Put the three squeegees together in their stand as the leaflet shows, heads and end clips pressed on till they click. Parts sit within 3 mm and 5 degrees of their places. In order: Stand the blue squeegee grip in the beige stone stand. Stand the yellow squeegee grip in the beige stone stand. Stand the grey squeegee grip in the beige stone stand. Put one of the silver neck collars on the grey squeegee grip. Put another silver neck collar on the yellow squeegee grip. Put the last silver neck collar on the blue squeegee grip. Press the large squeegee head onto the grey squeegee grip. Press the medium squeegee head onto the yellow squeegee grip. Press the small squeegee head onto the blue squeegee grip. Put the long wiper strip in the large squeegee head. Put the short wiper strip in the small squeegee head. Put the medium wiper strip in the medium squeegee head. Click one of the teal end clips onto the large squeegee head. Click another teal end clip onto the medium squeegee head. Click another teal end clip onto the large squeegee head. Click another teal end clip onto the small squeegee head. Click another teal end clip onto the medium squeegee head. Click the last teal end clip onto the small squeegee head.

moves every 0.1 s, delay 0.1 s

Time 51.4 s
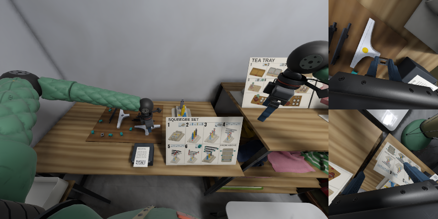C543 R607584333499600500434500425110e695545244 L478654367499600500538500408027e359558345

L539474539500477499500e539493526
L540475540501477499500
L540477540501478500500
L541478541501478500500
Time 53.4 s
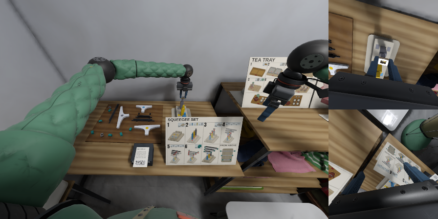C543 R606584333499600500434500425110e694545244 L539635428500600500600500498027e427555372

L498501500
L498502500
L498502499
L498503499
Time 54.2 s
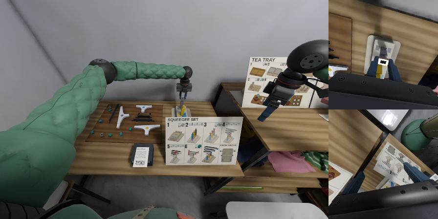C543 R606584333499600500434500425110e694545244 L539638428500600500600500498027e427556372

L499503499
L499503499
L499504499
L499504499
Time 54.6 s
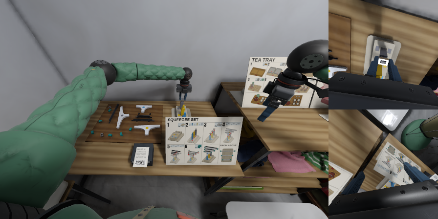C543 R606584333499600500434500425110e694545244 L538641428500600500600500498027e427558372

L499503499
L499503499
L499503499e511503501
L499504499e511503501
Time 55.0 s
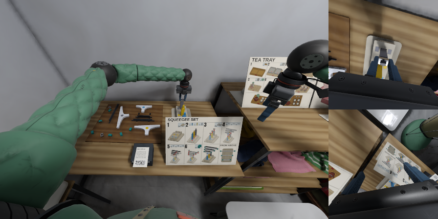C543 R606584333499600500434500425110e694545244 L539643428500600500600500498027e427559372

L499503499e510508501
L498504498e509510501
hold
hold
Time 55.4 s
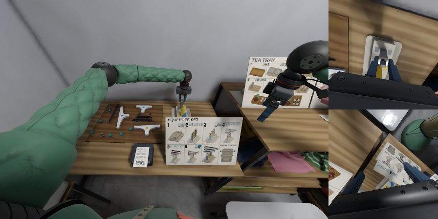C543 R606584333499600500434500425110e694545244 L539645428500600500600500498027e428560372

hold
hold
L499500499500500500516
hold
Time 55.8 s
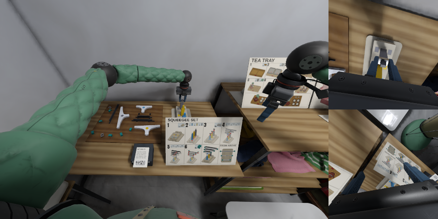C543 R606584333499600500434500425110e694545244 L539645428500600500600500498027e428560372

hold
hold
L499495499
L499491499
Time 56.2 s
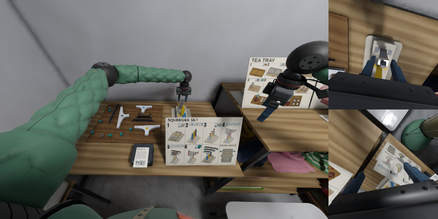C543 R606584333499600500434500425110e694545244 L539645428500600500600500498043e428560372

L497482498500501500500
L494471497500503500500
L486462494500505500500
L477457490500507500500e480480497
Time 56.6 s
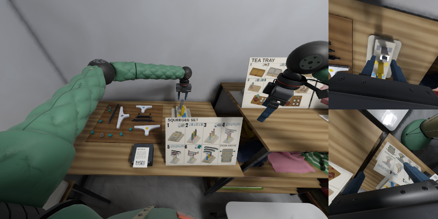C543 R606584332499600500434500425110e694545244 L537637427500600500600500495043e426557372

L465458485500510500500e470479495
L455466481500511500500e458485491
L445477477500511500500e451491488
L440487475499512500500e449494485
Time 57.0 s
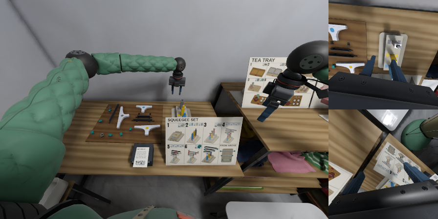C543 R606584333499600500434500425110e694545244 L521621421500600501598500481043e409547369

L437495474499512500500e445499481
L438502474499512500500e447505479
L437506474500512500500e447506476
L439510474500511501500e450507474
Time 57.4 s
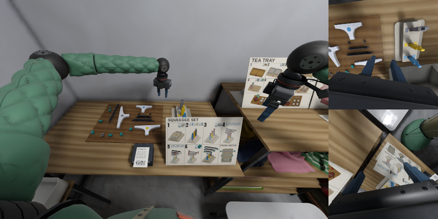C543 R606584333499600500434500425110e695545244 L496620410500600500593500463043e384545360

L438512474499511501500e450510471
L438514473499512500500e451511468
L438516474499512500500e453510466
L439519474499512500500e457511465
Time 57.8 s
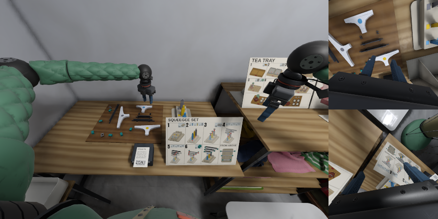C543 R607584333499600500434500425110e695545244 L470626400500600500585500448043e360547346

L441518476500511500500e458510462
L441519475500511500500e459511459
L440521475500512501500e462513458
L441521475500512501500e466510458
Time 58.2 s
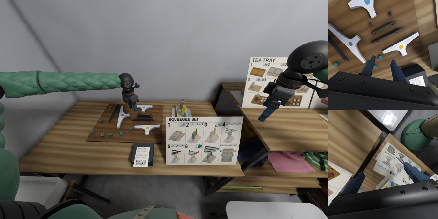C543 R607583333499600500434500425110e695545244 L445634389500600500575500434043e340551328

L441524475500511500500e467509455
L441524475500511500500e470509454
L442526475500512500500e473509454
L445525477500512500500
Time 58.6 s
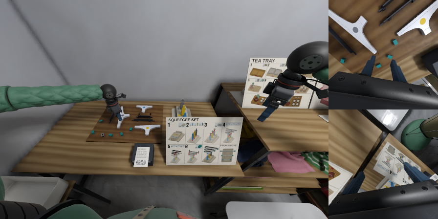C543 R607584333499600500434500425110e696545244 L420645379500600500562500422043e325555307

L445528477500511501500
L449529478500510501500
L457528481500509500500
L466526485500508500500
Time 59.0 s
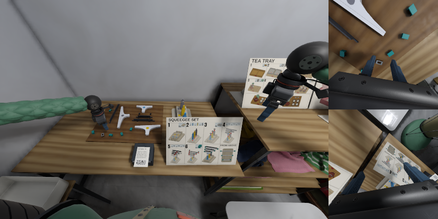C543 R607584334500600500434500425110e696546245 L397658370500600500549500413043e315559287

L477521490500505500500
L488513494500503501500
L495507497
hold
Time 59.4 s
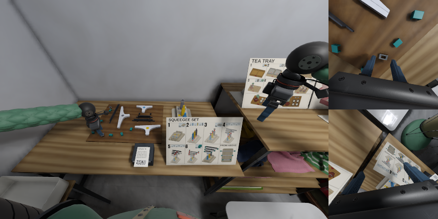C543 R607584334500600500434500425110e696545245 L389666367500600500542500409043e313561279

hold
hold
hold
hold
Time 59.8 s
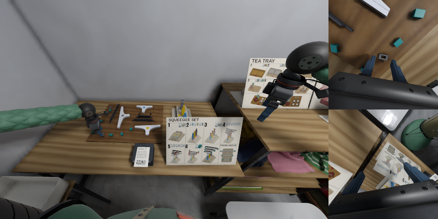C543 R607584334500600500434500425110e696546245 L388666367500600500542500409043e313561279

L501498499
hold
L501498499
hold
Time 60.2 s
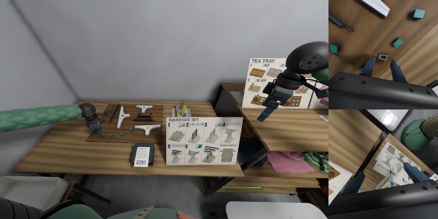C543 R607584334500600500434500425110e696545245 L389666367500600500542500409043e313561279

hold
L500500499
L500503499
L500508499
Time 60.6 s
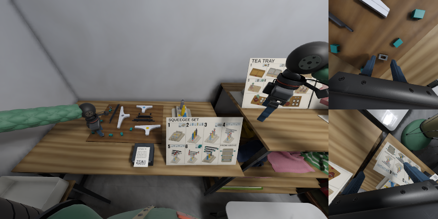C543 R607584334500600500434500425110e696545245 L389667367500600500542500409043e313561279

L500511499500501500500
L499512499
L499511499
L500508498
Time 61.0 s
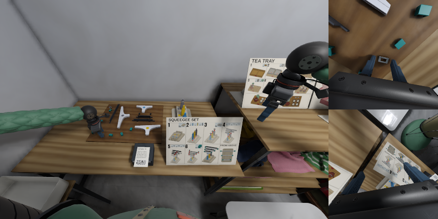C543 R607584334500600500434500425110e696545245 L388672367500600500542500409043e313562281

L501505499
hold
hold
hold
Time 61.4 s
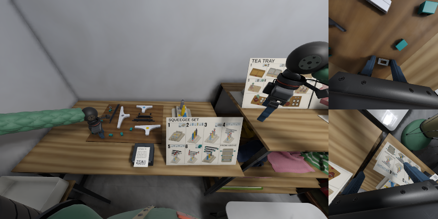C543 R607584334500600500434500425110e696545245 L388674367500600500541500409043e314562282

L500498499500500499460
L500498499500500499460
L500499499500500500460
L500499499500501501460
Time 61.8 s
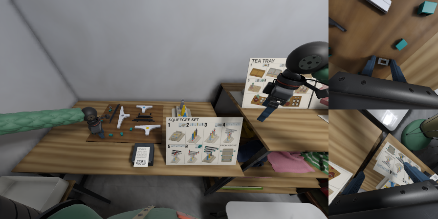C543 R607584334500600500434500425110e696546245 L388674367500600500542500409031e313562281

L500499499500500500490
L500499499500500500490
L500496499500500500490
L501492499e501495505
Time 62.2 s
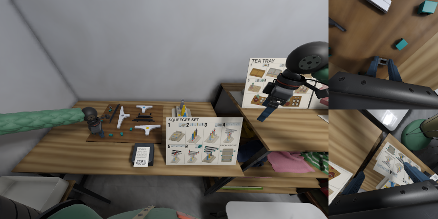C543 R607584334500600500434500425110e696545245 L388674367500600500541500409027e313562282

L506484500501498500500e502496505
L513475503501496500500e502495507
L523469505500494500500e505497514
L536464510499491500500e510497527
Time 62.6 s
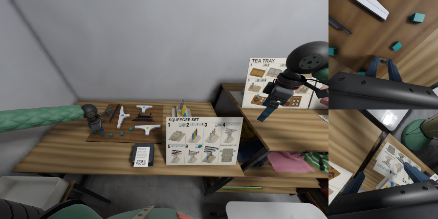C543 R607584334500600500434500425110e696545245 L392667368500600501545500411027e313560281

L547466512499489500500e515495539
L554471515500488500500
L559475516500487500500
L560478515500487500500
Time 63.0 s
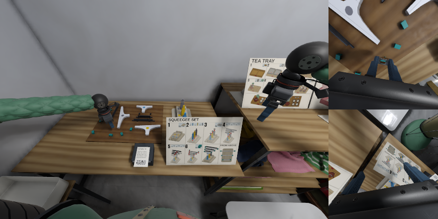C543 R607584334500600500434500425110e696545245 L413653373500600500559500419027e319558295

L561479516500487500500e533494557
L562481516500487500500e538493557
L563481517500487500500e541496556
L563483516500488499500e543497553
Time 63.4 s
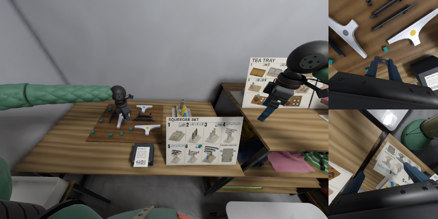C543 R607584333500600500434500425110e696546244 L439645381499600500574500433027e332556317

L562485516500488499500e545498550
L563485517501487500500e549497549
L562486517501487500500e551497546
L562486516500487500500e554499543
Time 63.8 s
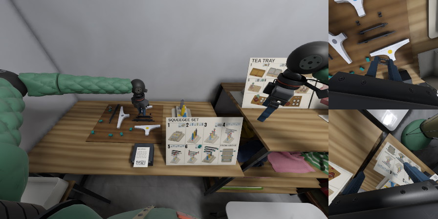C543 R607584333500600500434500425110e695545244 L466639388499600500585500448027e350554338

L564486517500487499500e557499541
L562489517500487499500e556501536
L561488517501487499500e558498533
L563490516501487500500e561502531
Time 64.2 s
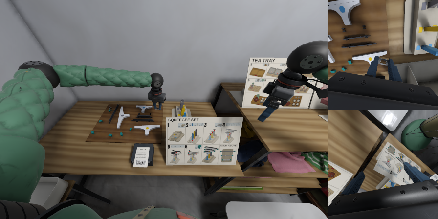C543 R607584333499600500434500425110e695545244 L493634395500600499594500466027e372552354

L562490517501487500500e564501528
L563492517500487500500e566502525
L560495516500488499500e562504520
L554499514501489499500
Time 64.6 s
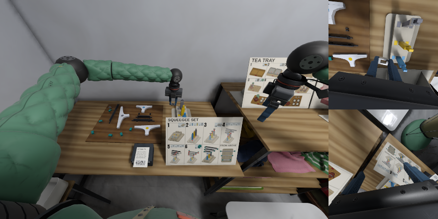C543 R606584333499600500434500425110e695545244 L520631403499600499599501484027e398552366

L544504512501490499500
L530507508501493500500
L517508505501496500500
L506505502
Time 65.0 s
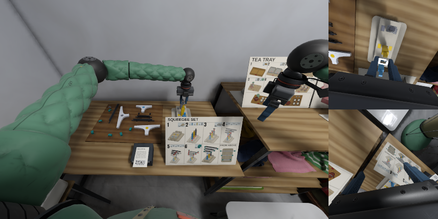C543 R606583333499600500434500425110e694545244 L537633407499600499600501497027e417554371

L500503500
L499501499500500499500
hold
hold
